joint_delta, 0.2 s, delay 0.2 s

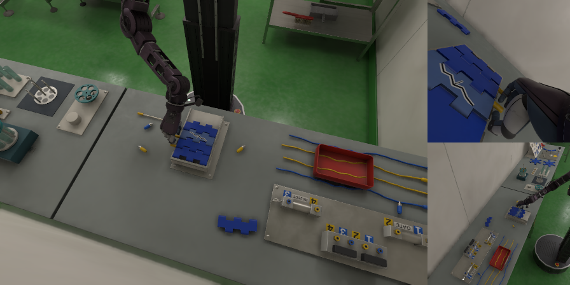R joints 36 4 -70 64 -7 -60 75, 527 48 34, 10 -1 -99, 99 -5 10, 10, tips 14 23 90, 15 55 92, 5 36 62, -9 34 55, -18 33 50. Torso joints 865. Base. Camera 869 312 808, -42 -14 -90, -28 96 -2

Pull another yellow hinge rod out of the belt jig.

R500500500501500500500493t500505500i500495500r500500500l500500500
